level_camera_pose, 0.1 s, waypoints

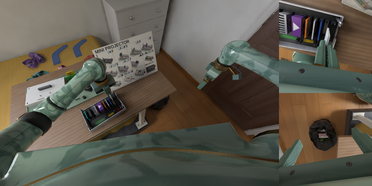R 389 485 355, 0 100 0, -75 0 -66, 110. L -184 526 299, 0 100 0, 82 0 58, 3. Base. Head -8 60. Camera 1465, 0 87 50, 100 0 0
R597621339500600500425500434110 L454631325500600500582500558003 B500500500 E500500

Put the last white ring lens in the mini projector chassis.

L454643325500600500582500558000
